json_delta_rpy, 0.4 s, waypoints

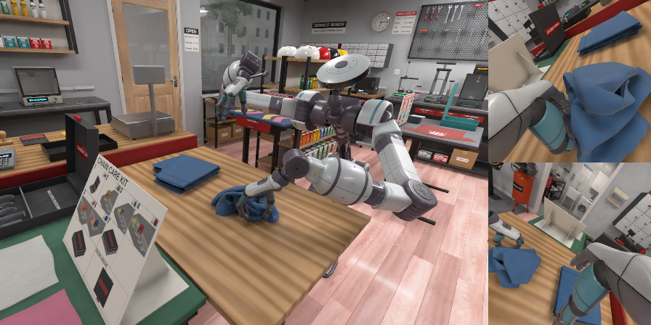R 646 -251 323, 0 0 -100, 100 0 0, 119, tips 21 -14 152, 30 130 154, 6 130 155. L 825 66 34, 0 0 -100, -66 75 0, 50, tips 21 -23 153, 30 -93 155, 6 -94 154. Base. Camera 1432 557 572, -67 -63 -39, -69 72 5

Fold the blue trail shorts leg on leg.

{"right": {"position": {"x": 0.1, "y": 0.0, "z": 0.0}}, "left": {"position": {"x": -4.7, "y": -3.7, "z": 0.1}, "rotation": {"roll": -0.1, "pitch": 0.1, "yaw": 0.0}, "grip": 0.41, "thumb": {"thumb_x": 0.2, "thumb_y": 0.0, "thumb_z": 0.0}, "index": {"index_x": 0.0, "index_y": 0.6, "index_z": 0.0}, "middle": {"middle_x": 0.0, "middle_y": 0.1, "middle_z": 0.0}}, "base": {"forward": 0.0, "left": -0.1, "turn_left": 0.0}}
